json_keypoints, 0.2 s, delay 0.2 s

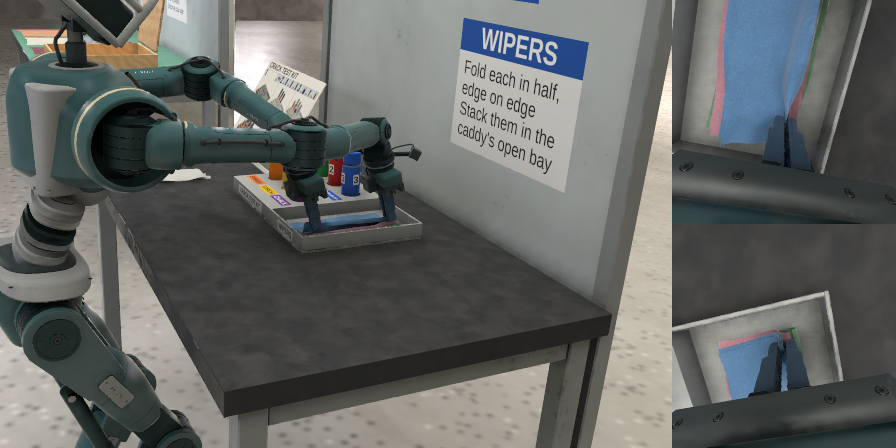R 675 -167 906, 27 -3 -96, -14 -99 -1, 8. L 490 -139 906, 28 -3 -96, -14 -99 -1, 3. Base. Camera -384 -1493 1500, 53 77 -35, 83 -55 5
{"right": {"points": [642.4, -163.6, 1021.0, 677.2, -153.4, 905.7, 673.4, -181.0, 905.5]}, "left": {"points": [457.0, -135.7, 1021.4, 488.8, -150.7, 906.1, 492.0, -128.2, 906.3]}, "base": [0.0, 0.0, 0.000]}

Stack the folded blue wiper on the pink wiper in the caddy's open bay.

{"right": {"points": [642.1, -163.8, 1021.3, 679.6, -133.9, 906.2, 670.3, -201.1, 905.7]}, "left": {"points": [457.0, -135.7, 1021.7, 486.1, -170.5, 906.3, 494.8, -108.4, 906.8]}, "base": [-0.1, 0.2, 0.000]}
